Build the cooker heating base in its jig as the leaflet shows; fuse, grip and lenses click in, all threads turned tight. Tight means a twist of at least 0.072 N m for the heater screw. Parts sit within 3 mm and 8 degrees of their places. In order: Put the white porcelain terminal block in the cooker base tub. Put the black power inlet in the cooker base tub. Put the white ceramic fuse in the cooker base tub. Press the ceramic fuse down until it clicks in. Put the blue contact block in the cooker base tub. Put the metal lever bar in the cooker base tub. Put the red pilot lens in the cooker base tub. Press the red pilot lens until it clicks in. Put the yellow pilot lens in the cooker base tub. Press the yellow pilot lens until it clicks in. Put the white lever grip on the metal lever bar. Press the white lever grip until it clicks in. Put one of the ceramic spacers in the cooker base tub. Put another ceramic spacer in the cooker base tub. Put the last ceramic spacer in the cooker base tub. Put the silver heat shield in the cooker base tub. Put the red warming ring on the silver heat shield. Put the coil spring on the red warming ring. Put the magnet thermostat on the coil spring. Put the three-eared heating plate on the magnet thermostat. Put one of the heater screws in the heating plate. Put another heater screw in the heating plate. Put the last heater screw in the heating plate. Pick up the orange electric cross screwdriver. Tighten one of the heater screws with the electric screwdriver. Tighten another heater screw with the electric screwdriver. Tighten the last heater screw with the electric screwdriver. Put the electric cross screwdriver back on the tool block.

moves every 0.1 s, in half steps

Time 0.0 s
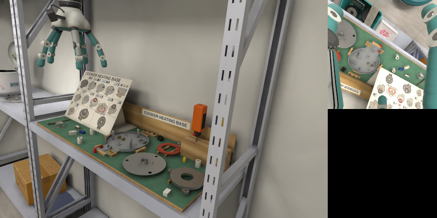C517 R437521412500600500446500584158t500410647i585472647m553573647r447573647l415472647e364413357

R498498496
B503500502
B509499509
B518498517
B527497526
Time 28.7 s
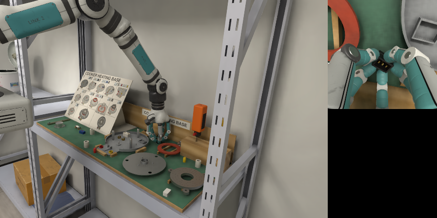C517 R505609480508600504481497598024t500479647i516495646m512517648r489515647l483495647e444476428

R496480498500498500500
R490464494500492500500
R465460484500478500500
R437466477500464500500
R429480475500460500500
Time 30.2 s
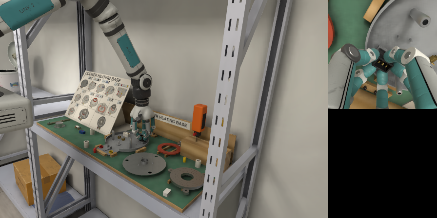C517 R487604474505600506445497584024t500479647i516495646m512517648r489515647l483495647e436463425

R500498498494502502500
R500500498496502502500
R502502498498502500500
R500504498i493503496m495491495r505495497l508501496
R498504498
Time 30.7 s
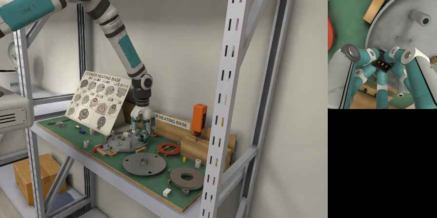C517 R487605474505600503446500584024t500479647i516495646m513516647r489515647l483495647e436464426

R500504498
R500506496
R500504496
R500504498
hold
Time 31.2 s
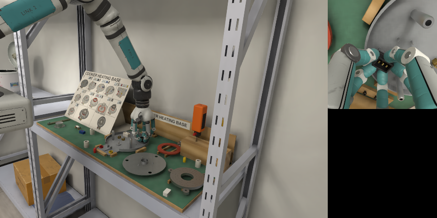C517 R487606474504600503446500584024t500479647i516495646m513516647r489515647l483495647e437465427

hold
hold
hold
Rl507500497
R500496496
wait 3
Rt500503499i496501498m497496498r502498499l504500499
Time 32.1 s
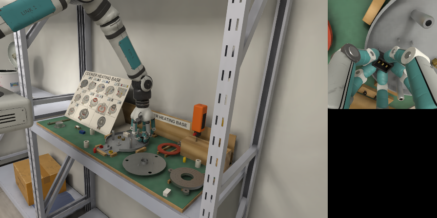C517 R487606474505600503446500584024t500479647i516495646m513516647r489515647l483495647e437465427

Rt500499500i499500500m500499500r500499500l501500500
Ri501500500m500501500r500501500l499500500
Rm500501500r500501500
Rt500499499i501500499m500501499r500501499l499499499
Rt500499500m501501500r499501500
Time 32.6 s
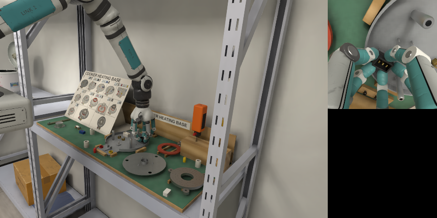C517 R487606474505600503446500584028t500477647i518494647m514518648r488516647l481495647e437465427

Rt500496500i504499500m503503500r497504500l495498500
Rl496498500
Rt500499500i505498500m501502499r497504500l496499500
Ri503499500r499502500l497499500
R500496498l497499500
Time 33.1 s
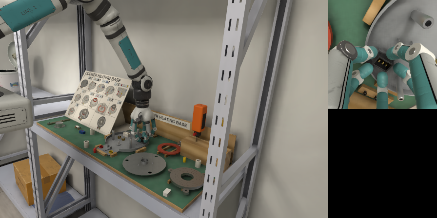C517 R487606474505600503446500584035t500474647i523493646m516521647r485520647l477493647e437465427

R500492498
R500484498
R498474498l501500500
R498466498m499500500l501500500
R500460498
